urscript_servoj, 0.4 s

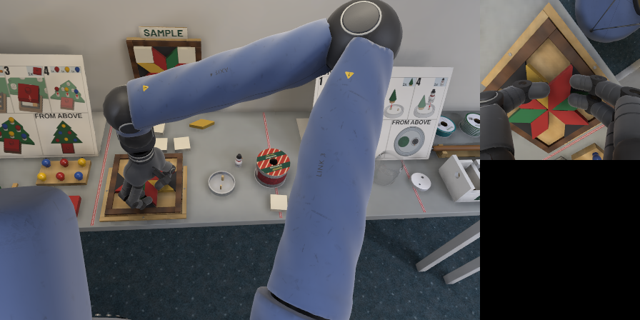R joints 118 6 -107 123 -63 16 56, 502 136 36, 0 0 -100, -88 47 0, 27, tips 0 -26 158, 15 23 161, -15 23 160. Torso joints 505. Base. Camera 78 -155 859, 59 8 -80, 23 -97 7
servoj([2.0637, 0.0964, -1.8637, 2.1554, -1.1003, 0.2753, 0.9747])
rq_move(210)
set_thumb([0.000, -0.026, 0.158])
set_index([0.015, 0.023, 0.161])
set_middle([-0.015, 0.023, 0.160])
set_torso([0.505])
set_base([0.000, 0.000, 0.0000])

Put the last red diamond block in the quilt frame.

servoj([2.0570, 0.0905, -1.8696, 2.1432, -1.0994, 0.2702, 0.9665])
rq_move(236)
set_thumb([0.000, -0.020, 0.156])
set_index([0.015, 0.018, 0.159])
set_middle([-0.015, 0.019, 0.158])
set_base([0.000, 0.000, 0.0003])
